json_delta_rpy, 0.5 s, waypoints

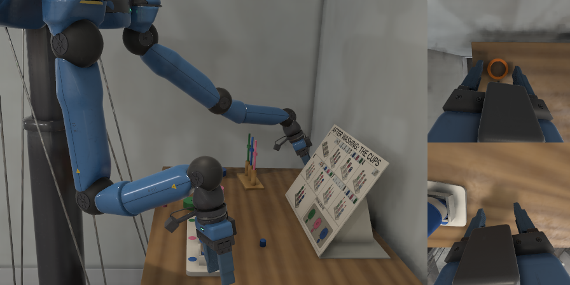R 444 -329 61, 19 -6 -98, 55 -82 16, 64. L 671 576 31, 48 2 -87, 4 -100 0, 68. Base. Camera 558 -1164 586, -16 95 -27, 98 17 3

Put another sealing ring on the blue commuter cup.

{"right": {"position": {"x": 1.1, "y": 0.3, "z": 0.0}}, "left": {"position": {"x": 7.3, "y": -0.4, "z": -14.3}, "rotation": {"roll": 0.0, "pitch": 0.3, "yaw": 0.0}}, "base": {"forward": 0.0, "left": -0.1, "turn_left": 0.0}}
